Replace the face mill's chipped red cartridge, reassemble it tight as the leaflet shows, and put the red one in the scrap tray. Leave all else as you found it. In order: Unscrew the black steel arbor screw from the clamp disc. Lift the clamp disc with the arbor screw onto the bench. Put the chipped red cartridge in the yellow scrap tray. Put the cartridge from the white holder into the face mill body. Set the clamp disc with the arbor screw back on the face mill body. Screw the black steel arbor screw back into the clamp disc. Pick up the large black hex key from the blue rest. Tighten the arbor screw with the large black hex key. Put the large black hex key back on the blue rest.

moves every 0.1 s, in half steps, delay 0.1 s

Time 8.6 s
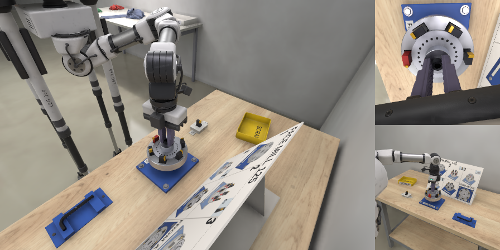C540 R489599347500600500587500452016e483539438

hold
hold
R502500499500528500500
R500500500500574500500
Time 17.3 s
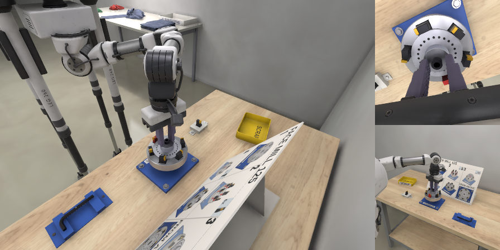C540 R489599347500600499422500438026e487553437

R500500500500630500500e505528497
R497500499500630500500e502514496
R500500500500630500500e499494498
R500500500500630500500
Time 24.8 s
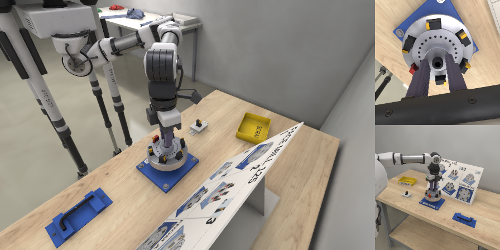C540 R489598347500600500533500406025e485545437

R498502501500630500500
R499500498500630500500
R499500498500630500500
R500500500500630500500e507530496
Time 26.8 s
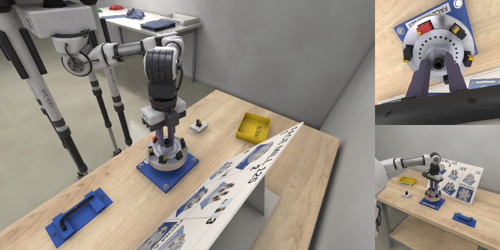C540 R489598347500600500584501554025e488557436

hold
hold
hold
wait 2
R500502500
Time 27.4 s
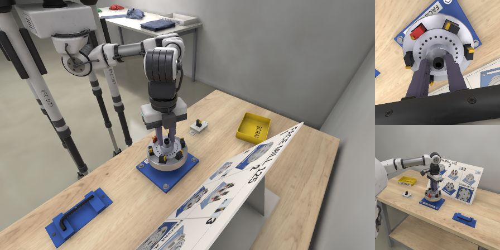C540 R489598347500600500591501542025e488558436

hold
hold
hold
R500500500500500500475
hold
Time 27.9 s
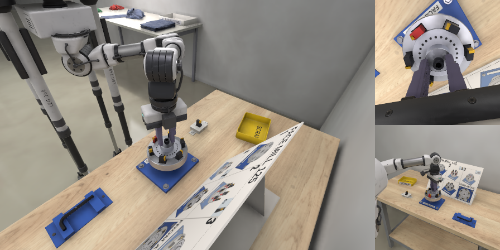C540 R489599347500600500591501542025e488558436

hold
hold
R497500499500494500500
R497500499500452500500
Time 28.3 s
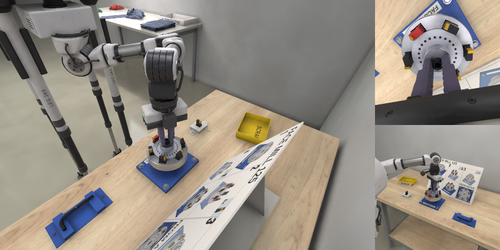C540 R490599347500600500591500542015e488558436

R499500498500404500500
R499500498500376500500
R500500500500370500500
R500500500500368500500
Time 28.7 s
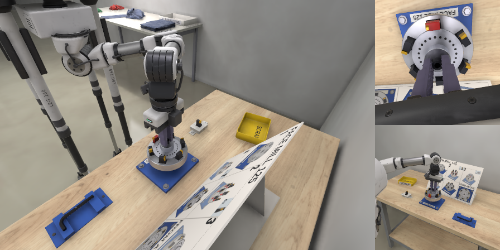C540 R490599347500600500548500588015e488556436

R500500500500370500500
R499500498500370500500
R500500500500370500500e490466503
R500500500500370500500
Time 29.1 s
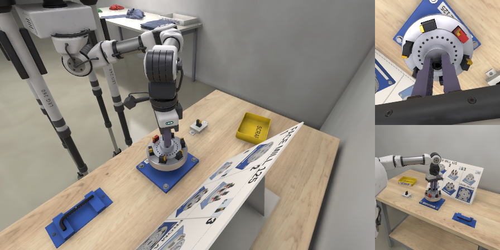C540 R490599347500600500471500596015e487551437

R500498500500370500500
R500498500500370500500
R500498500500370500500
R500498500500370500500e498494501
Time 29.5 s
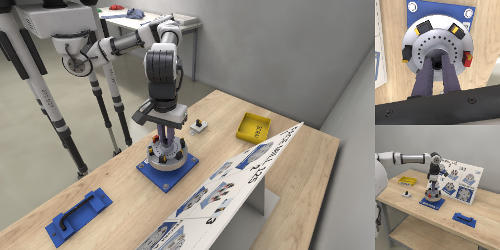C540 R489599347500600500407500537015e485544437

R500498500499370498500
R500498500499370498500e503506501
R500498500500368500500e501502502
R500498500500368500500
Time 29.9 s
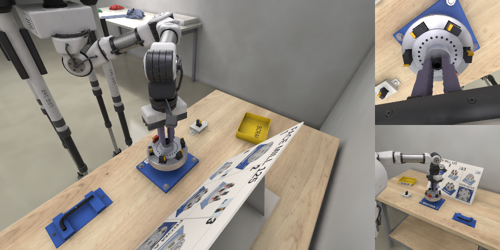C540 R489599347500600500419500441015e484542437

R500498500500370500500e500500500
R500498500500370500500
R500498500500370500500e504512502
R500498500499370498500e500502500
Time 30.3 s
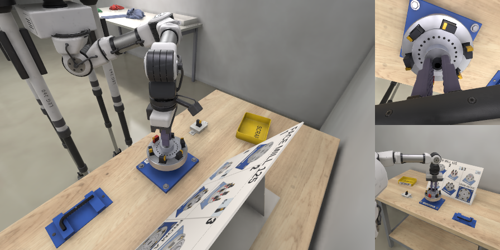C540 R489599347500600500496500400015e484542437

R500498500500370500500e500500500
R500498500500370500500e500500500
R500498500500378500500
R500498500500420500500
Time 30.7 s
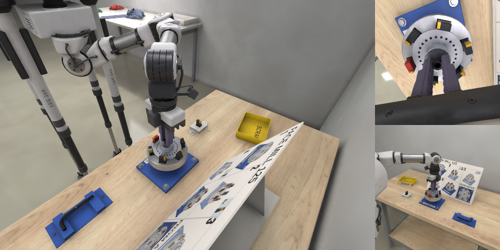C540 R489598347500600500576500434015e484543437

R500498500500466500500
hold
hold
R500498500500500500510
hold
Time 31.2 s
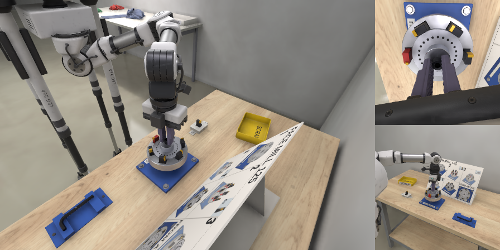C540 R489598347500600500589500455015e484541437

hold
hold
R500502500500508500500
R500502500500546500500
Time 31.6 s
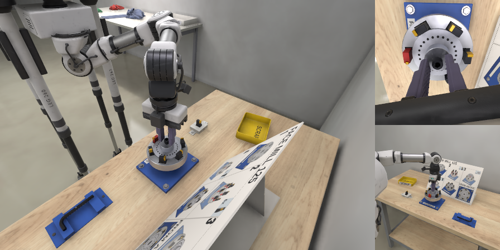C540 R489598347500600500589500455025e484541437

R500502500500588500500e510528501
R500500500500614500500
R498500501500620500500
R497500499500620500500
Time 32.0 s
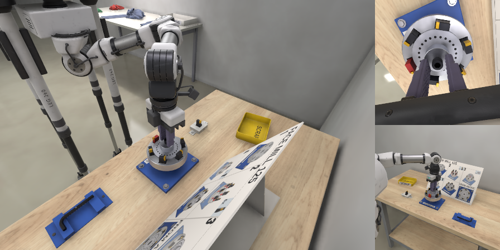C540 R489598347500600500557500418025e485546437

R499500498500620500500
R502500499500620500500e508530498
R500500500500620500500
R500502500500620500500
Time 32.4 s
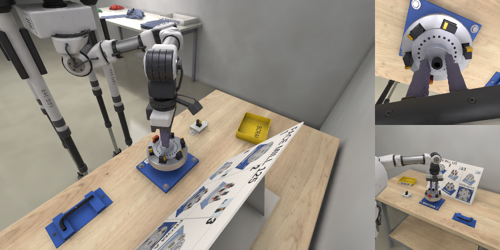C540 R489598347500600500478500402025e487551437

R497500499500620500500
R500500500500620500500
R500500500500620500500
R500502500500620500500e501504497
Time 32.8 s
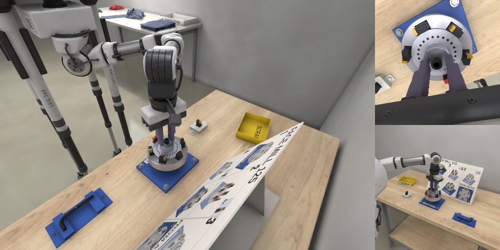C540 R489598347500600500413500450025e488555436

R500500500500620500500e498494501
R500500500500620500500
R500500500500620500500
R500500500500622500500
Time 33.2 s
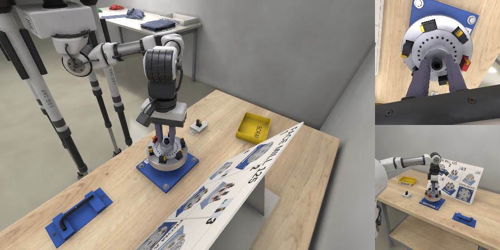C540 R489598347500600500402500520025e488556436

R500500500500622500500e498490501
R500500500500620500500
R500500500500618500500
R500500500500620500500
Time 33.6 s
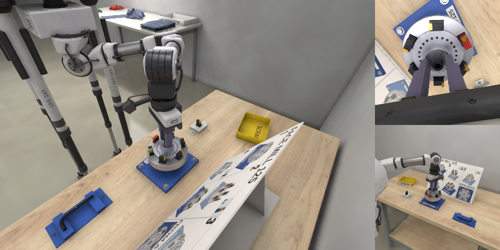C540 R489598347500600500459500591025e488556436

R500500500500620500500e498490501
R500500500500620500500
R500498500500620500500
R500502500500620500500
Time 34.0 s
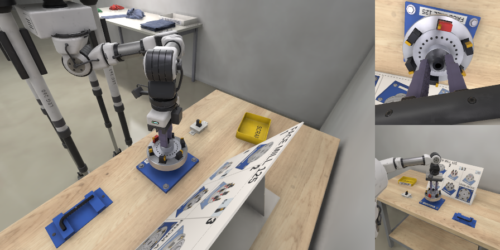C540 R489598347500600500529500596025e488556436

R500502500500614500500
R500500500500574500500
R500498500502532499500
R500500500
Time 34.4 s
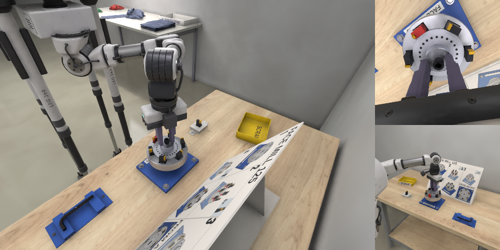C540 R489598347499600500590501543025e488559436

hold
hold
R500500500500498500475
hold
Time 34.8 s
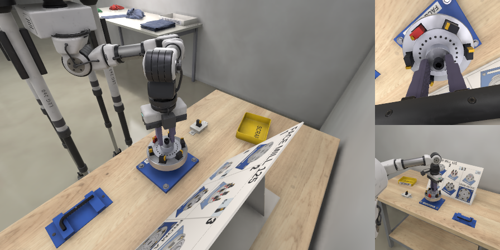C540 R489598347500600500591500541025e488559435

hold
hold
hold
hold
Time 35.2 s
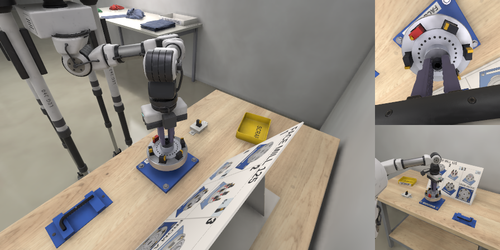C540 R490598347500600500591500541015e488559436

R497500499498474501500
R497500499498426501500
R497500499498388501500
R497500499498372501500
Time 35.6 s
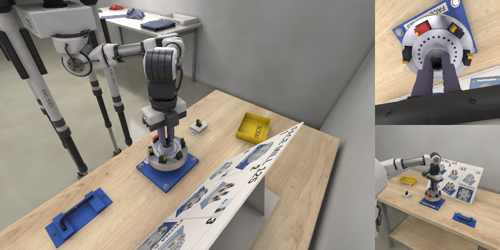C540 R490598347500600500574500567015e488558436

R497500499498370501500
R497500499498368501500
R497500499498368501500e493468504
R499498498498370501500
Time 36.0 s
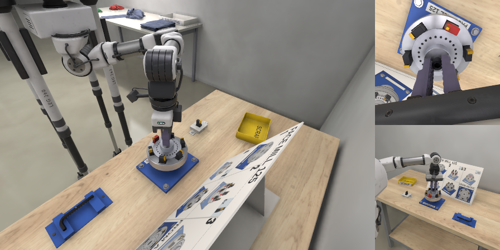C540 R490598347500600500493500600015e487554437

R497498499498370501500
R500498500498370501500
R500498500498370501500
R500498500500370500500
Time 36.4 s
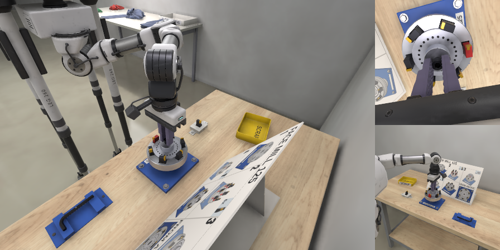C540 R489598347500600500425500566015e486548437

R500498500500370500500
R500498500500370500500e496488500
R500498500500370500500
R500498500500370500500e498498501
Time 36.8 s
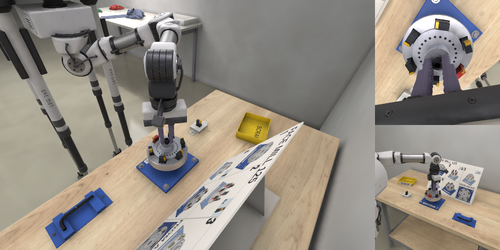C540 R489598347500600500404500471015e484543437

R500498500500370500500e501504502
R500498500500370500500
R500498500500368500500e503506501
R500498500499368498500
